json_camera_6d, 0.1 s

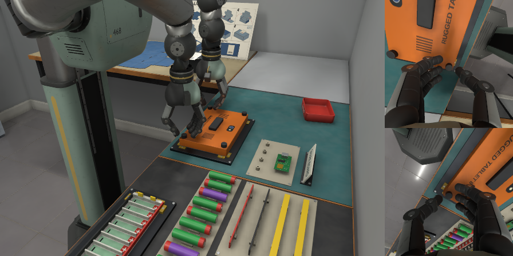R -23 5 805, 2 86 51, 96 -15 22, 25, tips 0 -22 145, 23 21 147, 0 20 147, -23 20 147. L 59 -88 960, 1 86 51, -97 -11 21, 25, tips 0 22 145, 23 -20 146, 0 -20 146, -23 -20 146. Base. Camera 467, -1 -86 -50
{"right": {"position": [-0.023, 0.005, 0.805], "rotation": [-0.265, -0.482, 0.835, 0.964, -0.152, 0.218], "gripper": 0.025, "thumb": [0.000, -0.022, 0.145], "index": [0.023, 0.021, 0.147], "middle": [0.000, 0.020, 0.147], "ring": [-0.023, 0.020, 0.147]}, "left": {"position": [0.059, -0.088, 0.960], "rotation": [-0.243, 0.497, -0.833, -0.970, -0.114, 0.215], "gripper": 0.025, "thumb": [0.000, 0.022, 0.145], "index": [0.023, -0.020, 0.146], "middle": [0.000, -0.020, 0.146], "ring": [-0.023, -0.020, 0.146]}, "base": [0.000, 0.000, 0.000]}

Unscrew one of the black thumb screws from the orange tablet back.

{"right": {"position": [-0.023, 0.008, 0.808], "rotation": [-0.266, -0.482, 0.835, 0.964, -0.154, 0.218], "gripper": 0.025, "thumb": [0.000, -0.023, 0.145], "index": [0.023, 0.021, 0.146], "middle": [0.000, 0.021, 0.146], "ring": [-0.023, 0.021, 0.146]}, "left": {"position": [0.058, -0.083, 0.963], "rotation": [-0.243, 0.497, -0.833, -0.970, -0.114, 0.215], "gripper": 0.026, "thumb": [0.000, 0.022, 0.144], "index": [0.023, -0.021, 0.146], "middle": [0.000, -0.021, 0.146], "ring": [-0.023, -0.021, 0.146]}, "base": [0.000, 0.000, 0.000]}
